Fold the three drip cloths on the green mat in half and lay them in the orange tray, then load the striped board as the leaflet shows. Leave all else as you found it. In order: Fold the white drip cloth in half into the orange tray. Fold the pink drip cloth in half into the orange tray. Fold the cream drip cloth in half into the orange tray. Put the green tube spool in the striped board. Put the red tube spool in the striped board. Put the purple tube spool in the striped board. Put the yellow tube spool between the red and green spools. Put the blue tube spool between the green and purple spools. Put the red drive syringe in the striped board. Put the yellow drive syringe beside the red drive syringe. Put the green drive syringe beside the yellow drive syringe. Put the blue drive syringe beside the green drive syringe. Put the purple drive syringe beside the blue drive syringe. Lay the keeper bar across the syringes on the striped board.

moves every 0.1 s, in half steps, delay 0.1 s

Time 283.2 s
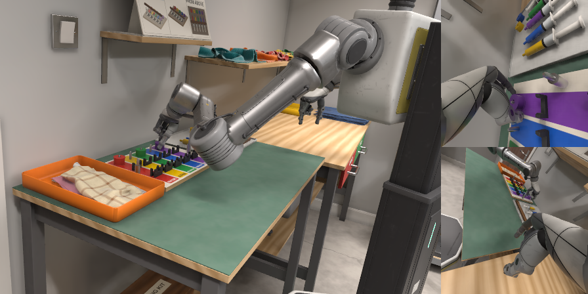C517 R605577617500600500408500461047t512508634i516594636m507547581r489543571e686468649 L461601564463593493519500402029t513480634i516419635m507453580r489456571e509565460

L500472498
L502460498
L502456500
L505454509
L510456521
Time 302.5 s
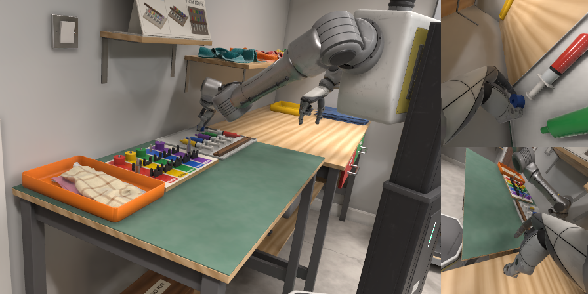C517 R605577617500600500408500461047t512508634i516594636m507547581r489543571e686467649 L494604651465593511471500404016t515472634i516426635m507453576r489456567e519551536

Lt501486497m500500497r500499497
Lt501486496i502515496m500500497r500499497
Lt501486496m500500497r500499497
Lt501486496m500500497
L498498496t501485496m500499498r500499498
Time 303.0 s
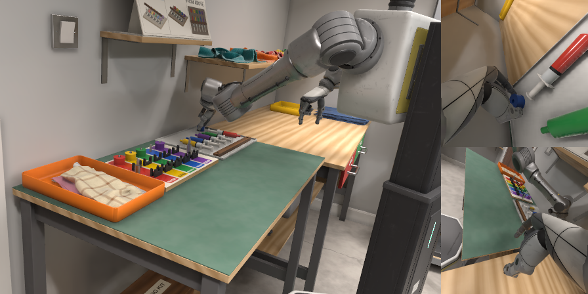C517 R605577617500600500408500461047t512508634i516594636m507547581r489543571e686467649 L494604651465593511471500404016t515472634i517426635m507453570r489455562e519551536

Lt501485497m500499498
Lt501485497m500498499r500499499
L500496496t501485497
Lt501485496
L501490494t501485496
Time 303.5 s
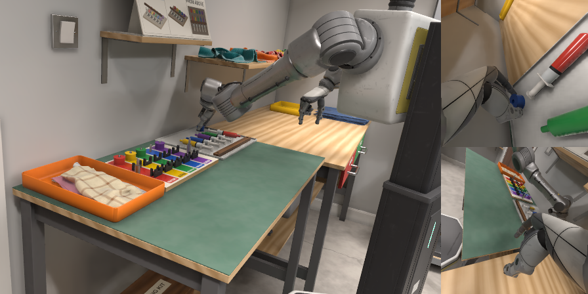C517 R605577617500600500408500461047t512508634i516594636m507547581r489543571e686467649 L494604651465593511471500404018t515472634i517426635m507451568r489454560e519551536

L499480488t501485496
L494474479t501485496
L489474471t501485496
L482476458t501485496
L476478445t501485496
